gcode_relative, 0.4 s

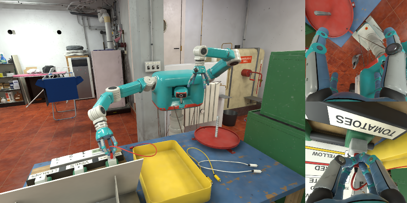R 600 -610 102, 60 20 -77, 22 89 40, 3, tips 0 -1 119, 6 0 122, 0 15 121, -14 0 121. L 354 -4 339, 0 0 -100, 0 -100 0, 126, tips 0 73 123, 73 0 123, 0 -73 123, -73 0 123. Base. Camera 1311 -588 569, -92 25 -30, 28 96 -3

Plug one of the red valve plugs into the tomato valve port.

T1 G91 G1 X0.1 Y-0.1 Z6.4 A0.0 B0.0 C0.0 S0.0
